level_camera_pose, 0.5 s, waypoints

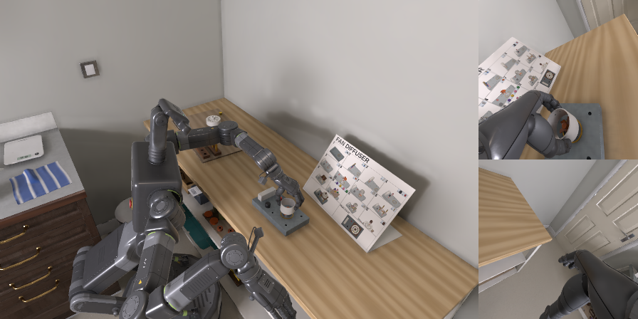R 81 850 478, 0 100 0, 87 0 -49, 96, tips 15 -12 123, 21 106 124, 4 106 125, -13 107 122, -28 104 102. L 195 942 970, 3 100 -4, -94 4 33, 53, tips 15 -11 124, 24 -79 125, 6 -79 125, -10 -42 56, -22 -42 51. Base. Camera 1033, -1 59 81, 100 1 0
R520713369500600500587500451096t500500500i500500500m500500500r500500500l500500500 L549736492503600496406504533053t500500500i500500500m500500500r500500500l500500500 B500500500

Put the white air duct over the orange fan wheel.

L549742492503600496406504533039t501485498i499508499m500508498r499500501l501501501
